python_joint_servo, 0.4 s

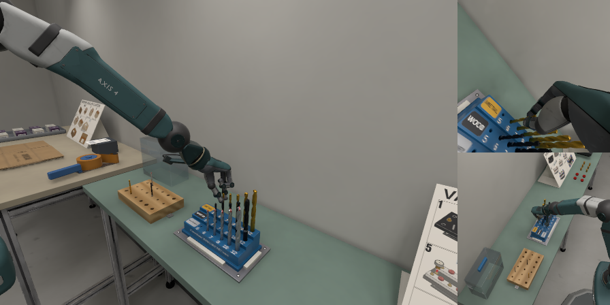R joints 38 23 110 3 -22, 524 -358 125, -2 -27 -96, 94 -34 7, 0, tips 16 37 124, 16 53 126, 7 44 67. Torso joints 618. Base. Camera 15 -613 460, 85 40 -33, 43 -90 2
arm.servo_j([0.660, 0.409, 1.921, 0.051, -0.388])
arm.gripper.move(0.000)
arm.move_thumb(0.016, 0.037, 0.124)
arm.move_index(0.016, 0.053, 0.126)
arm.move_middle(0.007, 0.044, 0.067)
torso.move(0.618)
base.move(0.000, 0.000, 0.000)

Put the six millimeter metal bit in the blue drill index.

arm.servo_j([0.660, 0.423, 1.928, 0.031, -0.389])
arm.move_thumb(0.017, 0.044, 0.122)
arm.move_index(0.017, 0.047, 0.124)
arm.move_middle(0.007, 0.044, 0.066)
